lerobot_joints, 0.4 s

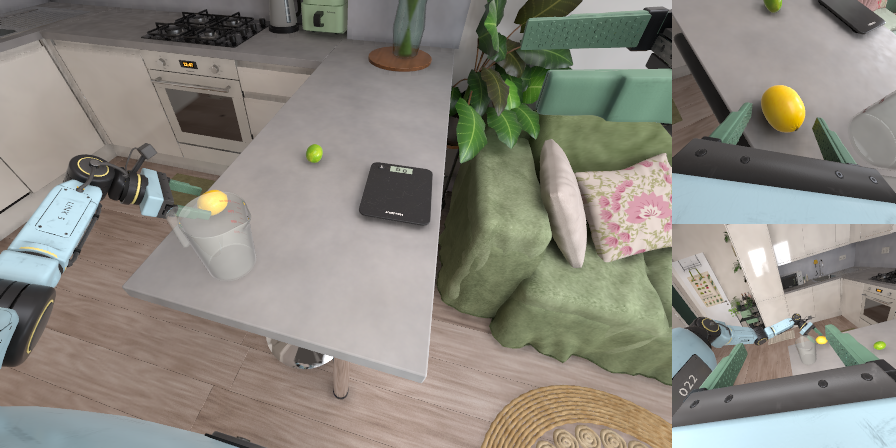R joints 51 36 -20 127 -74 61 -10, 345 -51 463, 4 99 -12, 100 -5 -3, 110. L joints 25 42 4 56 -95 74 -76, 526 481 42, 56 -55 -62, -70 -71 1, 86. Torso joints 410. Camera 98 23 533, 66 19 -72, 28 -96 0
{"right_j1.pos": 51.4, "right_j2.pos": 35.7, "right_j3.pos": -19.9, "right_j4.pos": 127.4, "right_j5.pos": -73.6, "right_j6.pos": 61.4, "right_j7.pos": -10.2, "right_grip.pos": 100, "left_j1.pos": 24.7, "left_j2.pos": 41.9, "left_j3.pos": 4.2, "left_j4.pos": 56.0, "left_j5.pos": -95.4, "left_j6.pos": 74.2, "left_j7.pos": -76.1, "left_grip.pos": 78, "t1.pos": 410.5}

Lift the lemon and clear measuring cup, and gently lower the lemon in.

{"right_j1.pos": 51.4, "right_j2.pos": 35.8, "right_j3.pos": -19.9, "right_j4.pos": 127.5, "right_j5.pos": -73.6, "right_j6.pos": 61.3, "right_j7.pos": -10.1, "right_grip.pos": 100, "left_j1.pos": 27.9, "left_j2.pos": 38.5, "left_j3.pos": 2.0, "left_j4.pos": 51.3, "left_j5.pos": -96.7, "left_j6.pos": 71.1, "left_j7.pos": -78.6, "left_grip.pos": 73, "t1.pos": 410.5}
